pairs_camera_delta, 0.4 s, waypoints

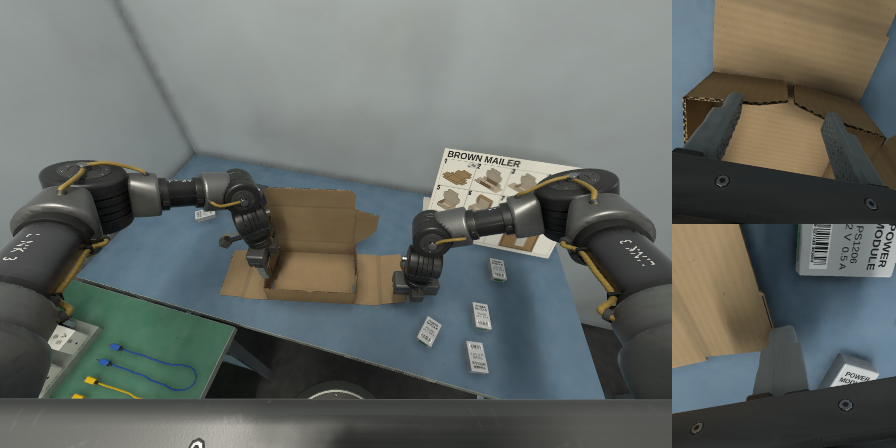R 213 215 743, 7 62 78, 100 0 -9, 0. L -203 117 763, -1 62 78, 6 -78 62, 69. Base. Head 0 52. Camera 752, 0 -62 -79

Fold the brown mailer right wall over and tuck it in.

R: position x=-29 y=-23 z=-22 rotation rx=+0.6 ry=-10.6 rz=+8.4 grip=+1 | L: position x=+0 y=+6 z=+11 rotation rx=+0.4 ry=+0.2 rz=-0.4 grip=+1 | base forward=+0 left=+0 turn_left=+0.0
